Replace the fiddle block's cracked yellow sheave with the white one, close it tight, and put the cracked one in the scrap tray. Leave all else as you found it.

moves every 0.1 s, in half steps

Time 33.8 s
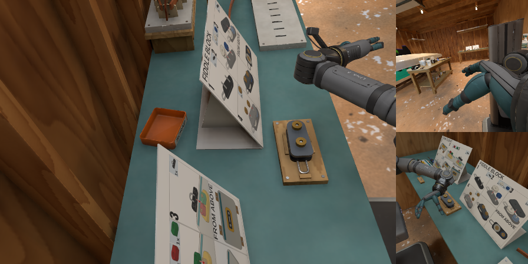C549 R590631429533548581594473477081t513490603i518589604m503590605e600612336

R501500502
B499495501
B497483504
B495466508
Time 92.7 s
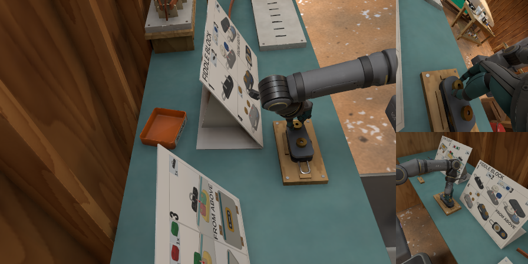C549 R547663391500600500584500554012t513522605i513558606m505537562e604606376

Rt500506498i501487497m500500499
Rt500510497i502483496m500500497
Rt501512497i502484496
R498500500500492500500m500500497
R498500500498452500500m500500497
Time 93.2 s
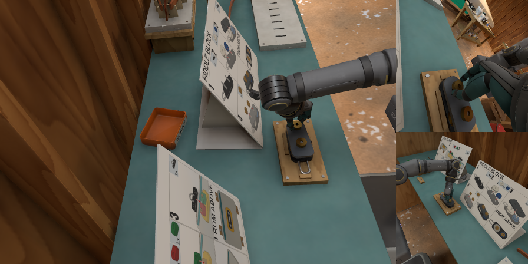C549 R547663391500600500583500556011t513523604i512556606m505537559e604606376

R498498500499404502500
R498498500499364502500m500500497
R498498500500344502500
R498498500502336500500
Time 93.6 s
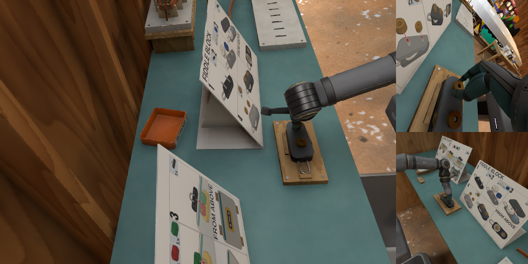C549 R547663391499600499541501591011t513523604i512556606m505537556e615596372

R498498500502334500500m500500498
R498500500502334500500
R498500499500336500500
R500500498500336500500i502488496m500501498
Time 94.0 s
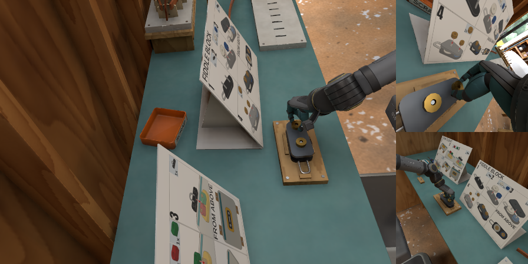C549 R547663392501600500445501583012t513521605i513554606m505537554e631582379

R501500498498340500500
R501500498499364502500
R500500498499390502500
R498498499499412504500
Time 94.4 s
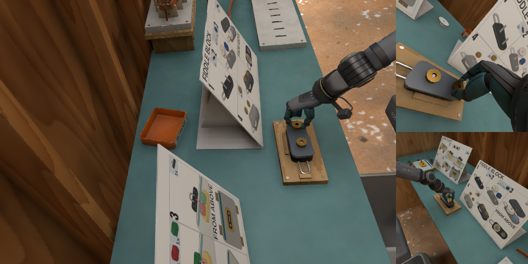C549 R547663391501600500403501526012t513522605i512556606m505538552e639575393

R498500500500422502500
R498498500500424502500e496498549
R498500500500424502500
R498498500500422502500e485504553
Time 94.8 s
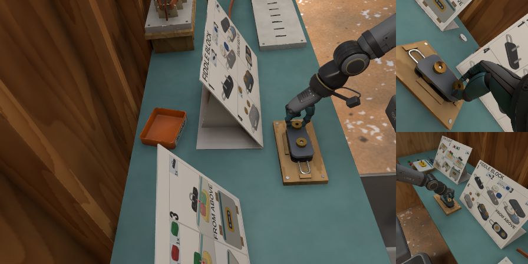C549 R547663391501600500401501486012t513522605i512555605m505538552e639575399

R498498500499420502500
R498498499498408500500
R498498499498384500500
R498498499498360500500
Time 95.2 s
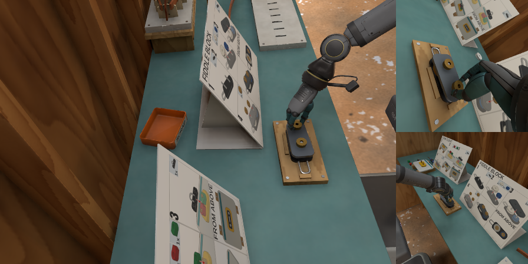C549 R547663391501600501421501439012t514522605i512555605m505538552e635576407

R498498499496344501500
R498498499496338501500
R500500500498336500500
R500500502500336500500
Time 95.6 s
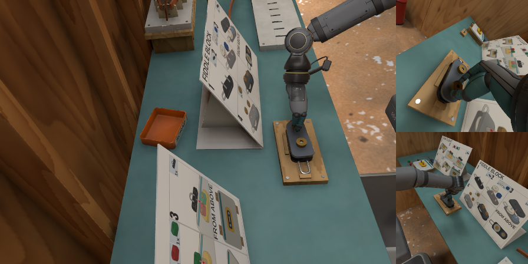C549 R547663391499600500495500400013t515520605i513554605m505538552e620585417

R500500502502336500500
R500500502502336500500t498514496
R501502504502336500500
R500502502501360498500
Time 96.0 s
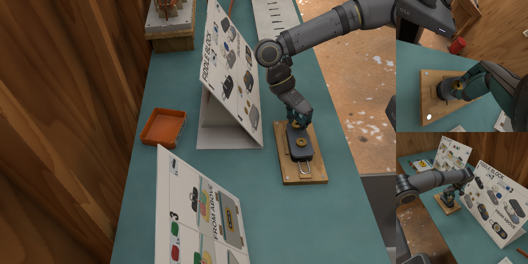C549 R547663391498600499574500432012t515522605i512555605m505538552e605600416

R500502502503406497500
hold
R499500502504482499500
hold
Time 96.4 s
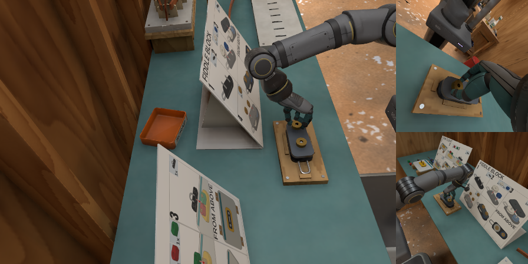C549 R547663391500600499590500457012t515522604i512556605m505538552e599607411

hold
R500500500t497512496i502486496
hold
hold
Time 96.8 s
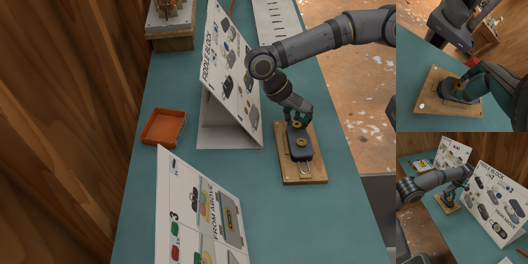C549 R547663391500600499590500457012t514522604i512556605m505538552e599607411

Rt498510498i502489497
Rt500504499i501496499
Rt501500500i500501500
Rt501499500i500501500
Rt500498500i500502500
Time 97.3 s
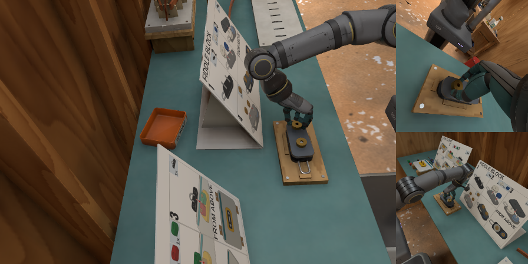C549 R547663391500600499590500457015t515521604i512558606m505538552e599607411

Rt499497500i500502500
Rt499495500i500506500m500500501
Rt499494500i500506500m500499505
Rm500498506
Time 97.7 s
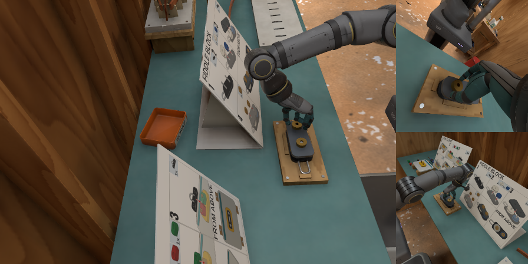C549 R547663391500600500590500457022t514516604i512563606m505537555e599607411

Rm500499506
Rt499499500m500500505
Rm500500504
R500500502500504500500
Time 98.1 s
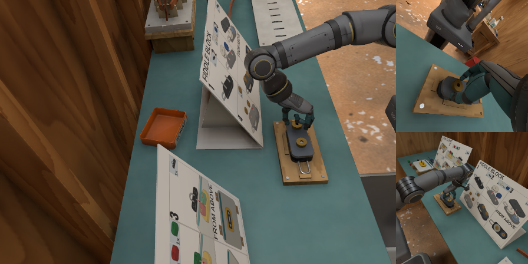C549 R547663391500600500590500457024t513514604i513565606m505536561e599607411

R498500500500542500500
R498500500500588500500
R496498501500630500500
R498496500498650500500
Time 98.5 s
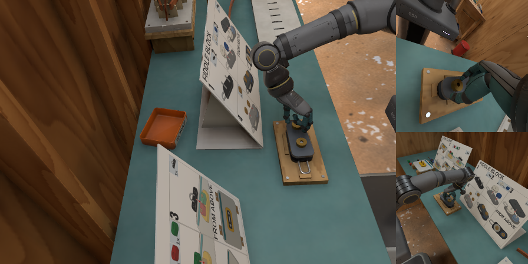C549 R547663391500600501564501423024t513514604i513565606m505536562e603603415

R499496502498658500500
R499498502498660500500
R497498505498662499500
R497500505498662499500
